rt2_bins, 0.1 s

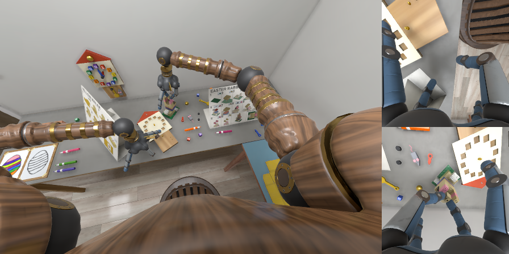R 734 23 201, 3 6 -100, 62 78 7, 11, tips 0 -14 179, 115 0 177, 0 16 178, -116 0 177. L 413 221 103, 0 0 -100, -69 -73 0, 80, tips 0 49 179, 143 0 160, 0 -50 179, -146 0 158. Base. Camera 103 -10 857, 48 -9 -87, -18 -98 0

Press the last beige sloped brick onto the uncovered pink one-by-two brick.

0 128 128 128 128 128 128 255 128 128 128 128 128 128 128 128 128 128 128 128 128 128 128 128 128 128 152 128 128 128 128 128 128 128 128 128 128 128 128 128 128 128
